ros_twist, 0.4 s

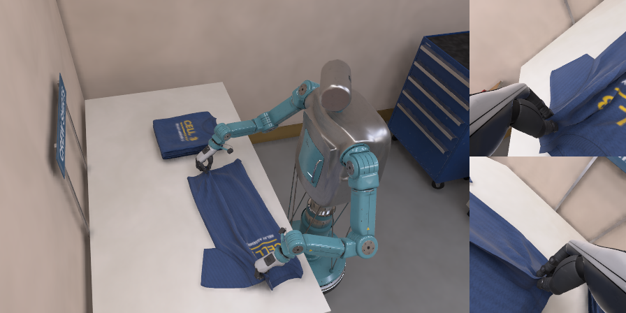R 563 -216 859, -1 7 -100, 99 13 0, 0, tips 14 34 125, 25 45 124, 4 50 125. L 464 380 860, 0 -7 -100, -99 -16 1, 0, tips 14 -34 125, 19 -49 125, 4 -49 126. Base. Camera 825 1092 2258, -21 -68 -70, -96 26 4

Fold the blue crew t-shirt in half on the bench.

right_twist: {linear: {x: -0.039, y: -0.005, z: 0.042}, angular: {x: 0.11, y: 0.02, z: 0.01}}
right_gripper: {position: 0.000}
right_thumb: {thumb_x: 0.000, thumb_y: 0.000, thumb_z: 0.000}
right_index: {index_x: 0.000, index_y: 0.000, index_z: 0.000}
right_middle: {middle_x: 0.000, middle_y: 0.000, middle_z: 0.000}
left_twist: {linear: {x: -0.032, y: -0.002, z: 0.042}, angular: {x: -0.08, y: -0.01, z: -0.04}}
left_gripper: {position: 0.000}
left_thumb: {thumb_x: 0.000, thumb_y: 0.000, thumb_z: 0.000}
left_index: {index_x: 0.000, index_y: 0.000, index_z: 0.000}
left_middle: {middle_x: 0.000, middle_y: 0.000, middle_z: 0.000}
cmd_vel: {linear: {x: 0.000, y: 0.000}, angular: {z: 0.000}}
